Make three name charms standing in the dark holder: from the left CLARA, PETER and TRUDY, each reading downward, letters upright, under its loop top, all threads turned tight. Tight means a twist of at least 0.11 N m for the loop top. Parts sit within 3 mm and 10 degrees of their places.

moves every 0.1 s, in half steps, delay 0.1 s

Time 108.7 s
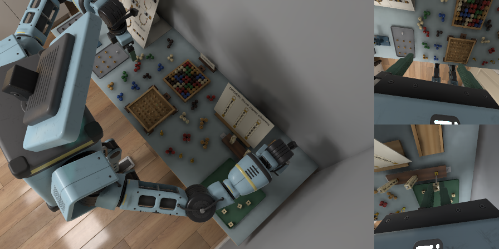C571 R565789309501600501571499430015e498741268 L429752421500600500557500418110e367712464

R502538499
R499556498
R500572500
R500576500
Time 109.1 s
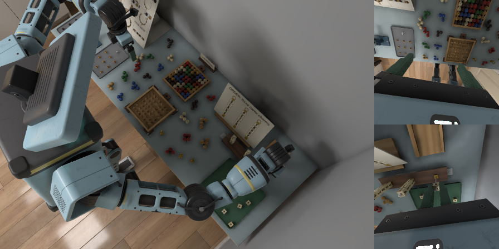C571 R565800309501600501571500430015e497745270 L429752421500600500557500418110e367712464

R500564500
R500548500
R502524499499500498500
R500508500
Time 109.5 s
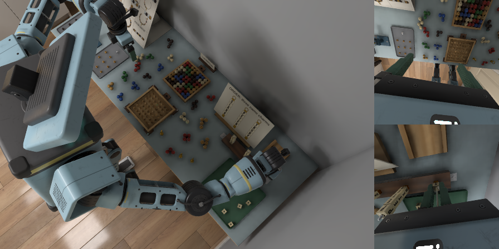C571 R566811309502600501571499430015e496749273 L429752421500600500557500418110e367712464

hold
hold
R499500498500500500510
R500500500500500500508
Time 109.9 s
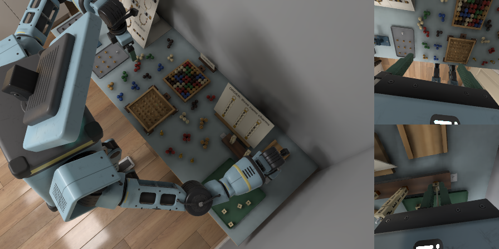C571 R566811309502600501571499430015e496749273 L429752421500600500557500418110e367712464

hold
hold
hold
hold
